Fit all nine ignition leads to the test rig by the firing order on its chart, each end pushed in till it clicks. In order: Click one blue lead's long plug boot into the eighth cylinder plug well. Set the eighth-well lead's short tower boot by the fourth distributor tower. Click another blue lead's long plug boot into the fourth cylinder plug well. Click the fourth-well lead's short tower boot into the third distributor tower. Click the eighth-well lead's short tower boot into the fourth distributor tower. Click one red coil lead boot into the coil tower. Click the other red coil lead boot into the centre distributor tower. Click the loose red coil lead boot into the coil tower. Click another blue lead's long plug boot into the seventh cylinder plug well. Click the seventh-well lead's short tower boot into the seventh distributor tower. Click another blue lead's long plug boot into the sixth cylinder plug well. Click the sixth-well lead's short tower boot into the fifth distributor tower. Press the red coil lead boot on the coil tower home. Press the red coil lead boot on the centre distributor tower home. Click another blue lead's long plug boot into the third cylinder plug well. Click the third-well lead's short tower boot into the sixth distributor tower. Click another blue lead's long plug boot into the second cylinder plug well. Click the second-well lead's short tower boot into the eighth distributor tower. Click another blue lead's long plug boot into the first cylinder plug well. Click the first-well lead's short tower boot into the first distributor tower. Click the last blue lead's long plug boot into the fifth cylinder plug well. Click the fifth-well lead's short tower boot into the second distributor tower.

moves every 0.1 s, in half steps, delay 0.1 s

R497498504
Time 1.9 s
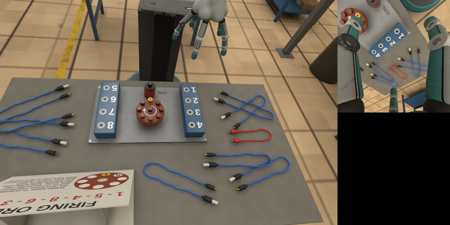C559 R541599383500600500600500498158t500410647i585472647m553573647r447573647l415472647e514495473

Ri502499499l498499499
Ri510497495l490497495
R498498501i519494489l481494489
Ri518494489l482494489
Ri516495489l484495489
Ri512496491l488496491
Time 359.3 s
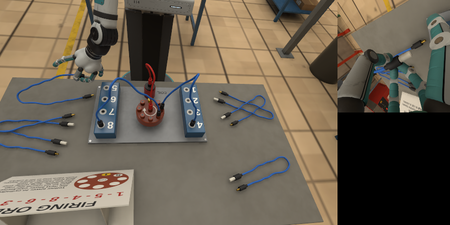C559 R429654381443582495524510403017t500483646i589471645m509513646r491514646l411471645e477515436

R527536500482500504500m497491495r503490495
R513556500
R503560501
R499540503
R499514503
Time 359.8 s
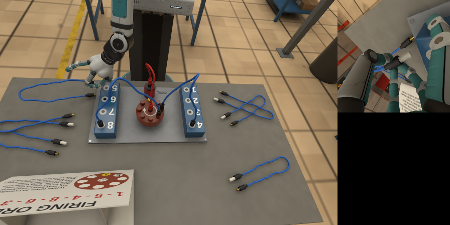C559 R434666380440579486524501403017t500483646i589470645m509513646r490514646l411471645e478523428

hold
R498498501498500501500
hold
hold
Rm498491496
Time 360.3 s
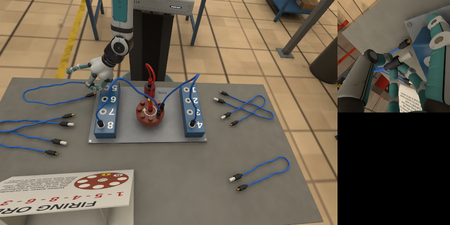C559 R434666380440579485525500403017t500483646i589470645m509513646r490514646l411471645e478523428

hold
R501500502
R505502502
R511504504
R512502505
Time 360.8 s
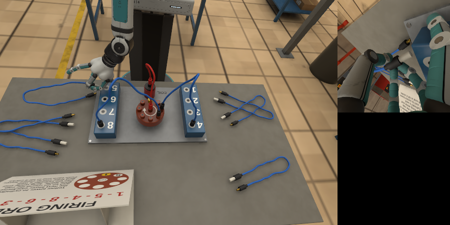C559 R435667380440579485525500403017t500483646i589470645m509513646r490514646l411471645e479523427

R509500505
R506496504
R506492504
R509488505
R511488504
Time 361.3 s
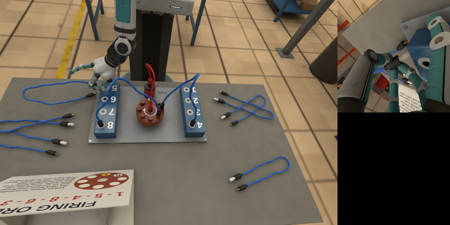C559 R437666381440579485524500403017t500483646i589471645m509513646r490513646l411471645e480522428

R511490504
R513490505t500513493m499490496r502490496
hold
R506496504
hold
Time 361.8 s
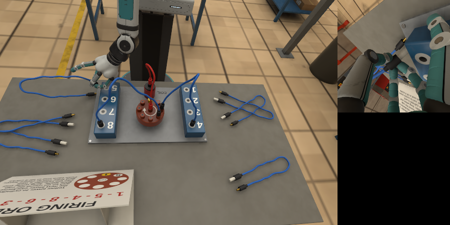C559 R439664382440578485524500403017t500483647i589471645m509512646r490513646l411471645e482521429

hold
hold
R506496504
R509494505499500498500
R509494505501500493500
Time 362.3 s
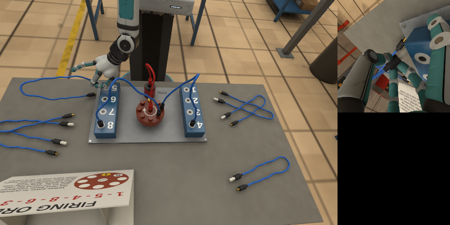C559 R440664382440578485524500403017t500483647i589471645m510512646r490513647l411471645e482520430

R506496504503500488500m499493497r503490495
R503498501502500490500
R501498502
hold
Rt500514492m498495497r504490494
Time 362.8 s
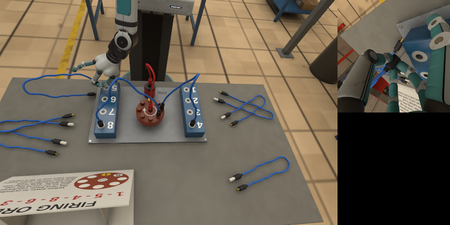C559 R441663382444582486524500403016t500483647i589471645m510511646r489513647l411471645e481518432

hold
hold
hold
R503498501501500493500
R504496503504500485500
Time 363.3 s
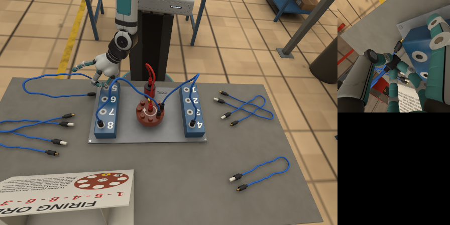C559 R441663382445582486524500403016t500483646i589471645m510511646r489513646l411471645e481518432

R504494503505500482500
R503494501504500485500t500512494m497496498r505489494
R501496502502500490500
Rm497498499r506488493
hold
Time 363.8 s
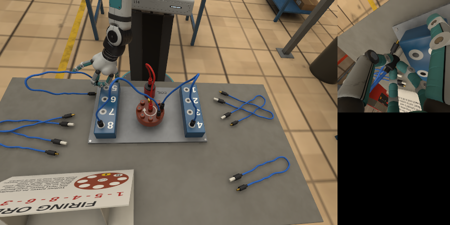C559 R442663382455589489524500403015t500485646i589471645m509510645r488514647l411471645e479516435

hold
hold
R490488498
R482476495t499511493m497499498r507488492
R485456496
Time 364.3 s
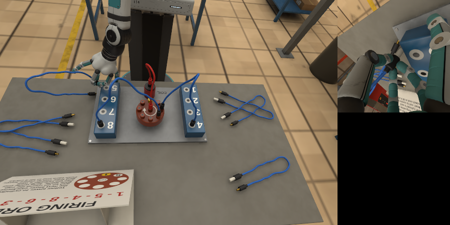C559 R440661382455589489524500403015t500485646i589471645m508510645r488514647l411471645e478515436

R497442495498500501500
R511438477497506508500t499511494m497499499r509488492
R525444452496512515500
R540464423494518521500
R548486403494520523500
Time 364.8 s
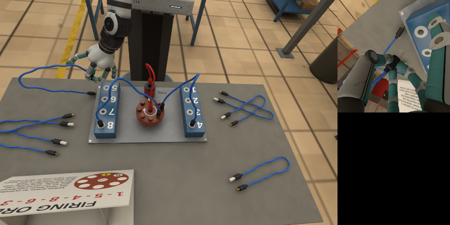C559 R443647373448585490518499402015t500485646i589471645m508511645r488514647l411471645e484512438

R551506399494520523500t499510494r510488492
R546520408494520523500t499510494m497499499
R535534434494516519500t499510494
R521544461495510513500t499510494r510487491
R508542480t499510494
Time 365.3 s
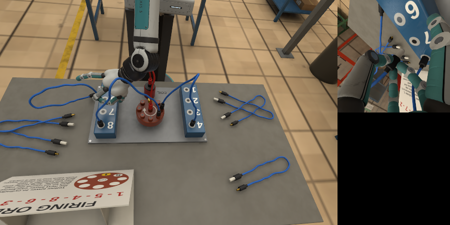C559 R454652350431573497501496400015t500486645i589471645m508511645r488514647l411471645e494532420

R501536493t499510495
R498520501t499510495r510486491
Rt499510494m497500499
R499498503498500501500t499510494r511486490
Rt498510494
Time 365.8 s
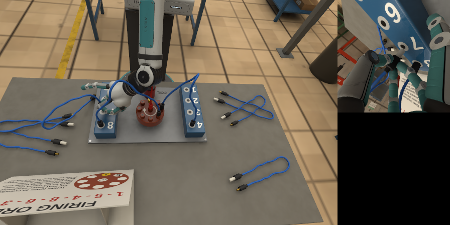C559 R455658348430571497500496400015t500486646i589471645m508511645r489515647l411471645e495536417

Rt498509494
Rt498509495
Rt498509495
R496498502t498510495m497500500
R495498503t498510495r511486490
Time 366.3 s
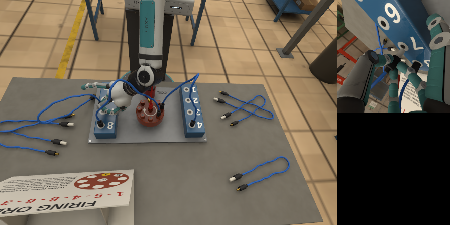C559 R455658348430571497500496400015t500485645i589471645m508512645r489515647l411471645e495536417

Rt498510495
Rt498510494
Rt498510494r511485489
Rt498509494m497500499
Rt498509495r510485490
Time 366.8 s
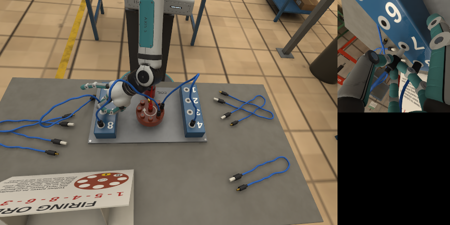C559 R455658348430571497500496400015t500486646i589471645m508512646r490515647l411471645e495536417

Rt498509495
Rt498510495r510485490
R496502502t498510495m498501500
R493506504t498510495
R491508504t498510495
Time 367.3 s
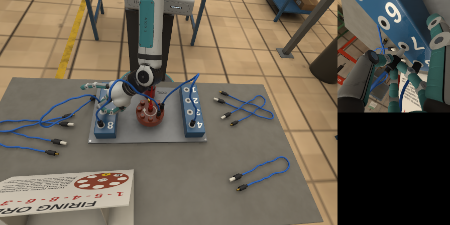C559 R455659348430571497500496400015t500485646i589471645m508512646r490515646l411471645e494537417

R495508503t498510494
R498506501t498510494
R499506503t499510494r509485490
R499506503t499510494
R499508503t499510495
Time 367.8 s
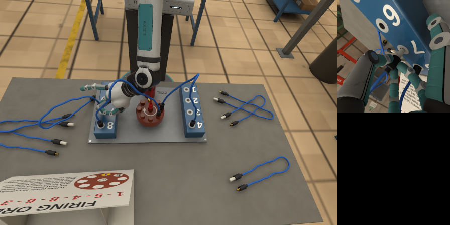C559 R454661349430571497500495400015t500485646i589471645m508512646r490514646l411471645e494538416

R498508501t498510495r509486491
Rt498510495
Rt498510494
Rt498510494
Rt498510494
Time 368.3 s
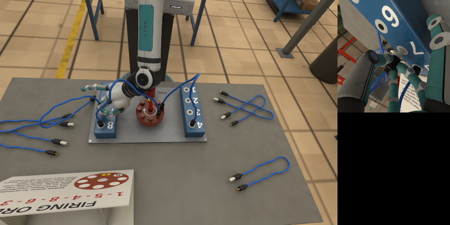C559 R454661349430571497500495400015t500485646i589471645m507513646r489514646l411471645e494538416

R499504503501500502500t498510495
R501500502504500509500t498510495
R503498501505500511500t498510495m500499500r510486490
Rt498510495r510485490
Rt498510495
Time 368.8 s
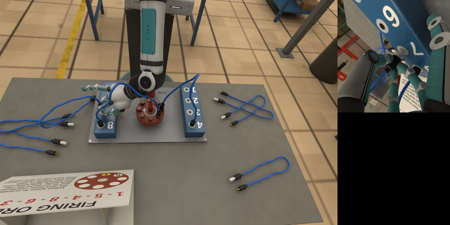C559 R455661348426567499500498400016t500485646i589471645m508513646r490514646l411471645e496541415

R497502504t498510494
R499504503t498511494
R498504501t499511494m499500500
R498504501t499511494r508485490
R499504503t499510494
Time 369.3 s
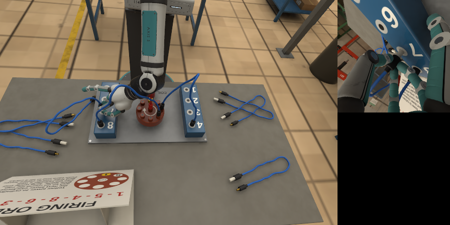C559 R454662348426567499500498400015t500485646i589471645m508512646r491514646l411471645e496542414

R499504503t499510494
Rt499511494r508485491
Rt499511494r508486491
Rt499511494
Rt499511495
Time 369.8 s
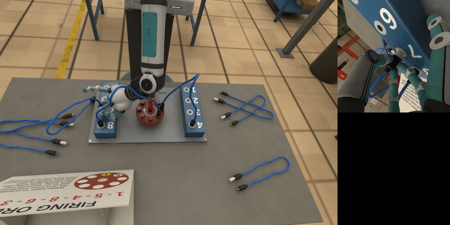C559 R455663348426567499500498400015t500485646i589471645m508512646r490514646l411471645e496542414

R496500502500500496500t498517489i502500499m495494496r511480485l498499499
R496500502498500487500t498526481m490487490r516474478
R496502502499500485500t498526481i501500500l499499500
R496504502499498485500t498526482i499500501r516473478l501500500
R496506502499500489500t498525482
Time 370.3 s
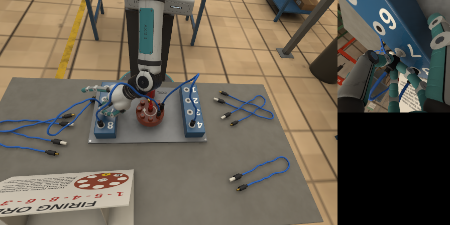C559 R455663349431573498500498400013t500486645i591471644m507512645r491514646l409470644e494539416

R498508501t498525482
R498512501501500497500t498525482m492488492
R499512503t498525482l500500501
R499516503t498525482m493488492r516473477
R498518501t498525482
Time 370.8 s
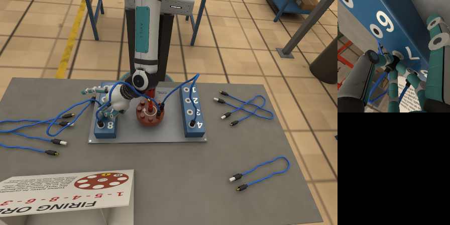C559 R455665349434575499500498400013t500486645i590471645m506511645r490513646l410471645e493540415

R498520501t498525482m494488492
R498520501t498525482
R496520502m489482485r515479484
hold
hold
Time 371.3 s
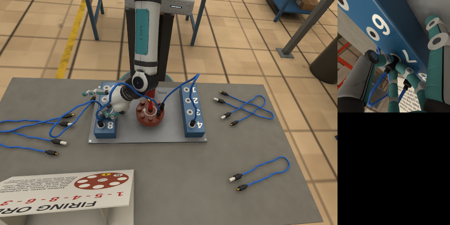C559 R455667348435576499500499400012t500486645i587471646m505510644r489513646l411471645e493541414

hold
hold
hold
Rt500514492i501500500m495491494r509489493
Rt500499500i500499500m500499500r500499500
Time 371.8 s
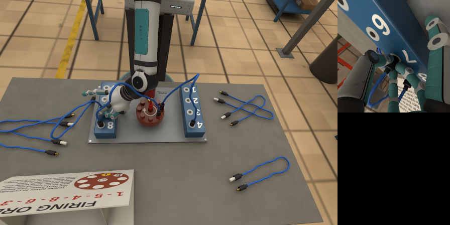C559 R455667348435576499500499400013t500485645i587471646m505510644r489513646l411471645e493541414

Ri500500499m500501500r500501500
Ri501500500m501501500
Rt500500499r500500499
Ri502502500m502502500r499501499
Rt500499499i504502499m502503500r498502499
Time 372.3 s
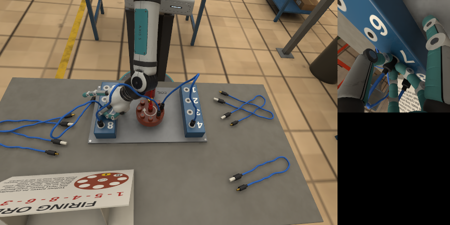C559 R455667348437578499500499400017t500482645i584469647m506511644r488515646l411471645e493541414

Ri505502498r499502500
Rr500501500
Ri506502498
Rr500499500
Ri507503498
R498506505
R508494507i508503497
R514480506498500505500
